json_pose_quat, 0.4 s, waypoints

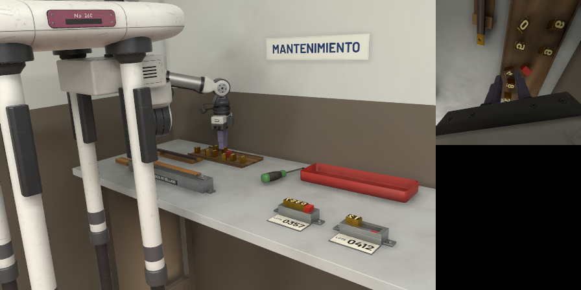R 666 170 70, -1 0 -100, 89 46 -1, 27. Base. Camera -375 -975 476, 64 72 -25, 74 -67 -5
{"arm": {"position": [0.666, 0.170, 0.070], "rotation": [0.005, -0.518, -0.856, 0.003], "gripper": 0.027}, "base": [0.000, 0.000, 0.000]}

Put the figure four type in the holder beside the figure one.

{"arm": {"position": [0.666, 0.172, 0.034], "rotation": [0.004, -0.503, -0.864, 0.002]}}
